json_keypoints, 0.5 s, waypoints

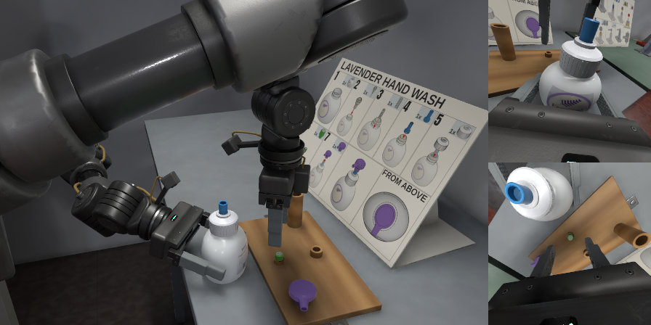R 512 -176 85, 0 0 -100, 71 70 0, 57. L 439 -135 38, 62 -74 -26, -77 -64 0, 95. Base. Camera 145 -658 500, 48 76 -44, 85 -53 -1
{"right": {"points": [512.9, -175.8, 205.2, 484.8, -202.7, 85.2, 540.1, -148.4, 85.1]}, "left": {"points": [364.6, -46.4, 68.4, 395.2, -172.1, 37.7, 483.2, -98.2, 37.6]}, "base": [0.0, 0.0, 0.000]}

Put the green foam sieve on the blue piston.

{"right": {"points": [514.6, -177.2, 185.5, 491.7, -208.4, 65.5, 536.8, -145.4, 65.6]}, "left": {"points": [364.8, -46.5, 67.9, 400.4, -168.0, 36.9, 478.3, -102.5, 36.9]}}
